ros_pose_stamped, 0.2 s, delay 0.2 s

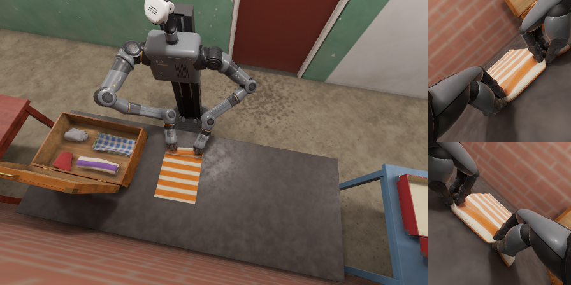R 471 12 782, 32 6 -95, 94 14 32, 0, tips 17 35 124, 24 52 125, 6 51 125, -13 48 121. L 481 158 782, 30 -9 -95, -91 28 -31, 2, tips 18 -35 123, 24 -51 125, 6 -55 124, -13 -49 121. Base. Camera 928 272 1999, -39 -1 -92, -8 100 3
right_pose: {position: {x: 0.4711, y: 0.0123, z: 0.7817}, orientation: {x: 0.645, y: 0.747, z: 0.126, w: 0.103}}
right_gripper: {position: 0.0001}
right_thumb: {thumb_x: 0.0171, thumb_y: 0.0350, thumb_z: 0.1242}
right_index: {index_x: 0.0239, index_y: 0.0521, index_z: 0.1254}
right_middle: {middle_x: 0.0056, middle_y: 0.0512, middle_z: 0.1252}
right_ring: {ring_x: -0.0126, ring_y: 0.0480, ring_z: 0.1211}
left_pose: {position: {x: 0.4805, y: 0.1580, z: 0.7817}, orientation: {x: -0.589, y: 0.793, z: -0.126, w: 0.094}}
left_gripper: {position: 0.0016}
left_thumb: {thumb_x: 0.0177, thumb_y: -0.0349, thumb_z: 0.1231}
left_index: {index_x: 0.0238, index_y: -0.0512, index_z: 0.1249}
left_middle: {middle_x: 0.0056, middle_y: -0.0548, middle_z: 0.1239}
left_ring: {ring_x: -0.0127, ring_y: -0.0489, ring_z: 0.1210}
base: {forward: 0.0000, left: 0.0000, turn_left: 0.000}

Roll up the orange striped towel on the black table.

right_pose: {position: {x: 0.4771, y: 0.0097, z: 0.7911}, orientation: {x: 0.653, y: 0.753, z: 0.071, w: 0.035}}
right_gripper: {position: 0.0000}
right_thumb: {thumb_x: 0.0231, thumb_y: 0.0791, thumb_z: 0.0996}
right_index: {index_x: 0.0218, index_y: 0.0242, index_z: 0.1111}
right_middle: {middle_x: 0.0056, middle_y: 0.0372, middle_z: 0.1175}
right_ring: {ring_x: -0.0123, ring_y: 0.0474, ring_z: 0.1208}
left_pose: {position: {x: 0.4876, y: 0.1602, z: 0.7918}, orientation: {x: -0.599, y: 0.797, z: -0.069, w: 0.029}}
left_gripper: {position: 0.0000}
left_thumb: {thumb_x: 0.0227, thumb_y: -0.0749, thumb_z: 0.1011}
left_index: {index_x: 0.0218, index_y: -0.0240, index_z: 0.1110}
left_middle: {middle_x: 0.0056, middle_y: -0.0418, middle_z: 0.1179}
left_ring: {ring_x: -0.0127, ring_y: -0.0480, ring_z: 0.1207}
